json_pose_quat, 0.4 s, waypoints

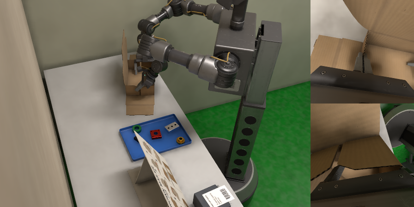R 538 -164 19, -10 35 -93, -97 -23 2, 107. L 534 40 53, 59 14 -80, 23 -97 0, 2. Base. Camera 86 1541 1370, 16 -72 -68, -97 -23 1
{"right": {"position": [0.538, -0.164, 0.019], "rotation": [0.107, -0.769, 0.613, 0.149], "gripper": 0.107}, "left": {"position": [0.534, 0.040, 0.053], "rotation": [0.038, -0.942, -0.109, -0.316], "gripper": 0.002}, "base": [0.000, 0.000, 0.000]}

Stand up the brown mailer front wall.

{"right": {"position": [0.539, -0.169, 0.011], "rotation": [0.156, -0.750, 0.594, 0.246], "gripper": 0.106}, "left": {"position": [0.538, 0.040, 0.046], "rotation": [0.035, -0.945, -0.109, -0.307], "gripper": 0.020}, "base": [0.000, 0.000, 0.001]}
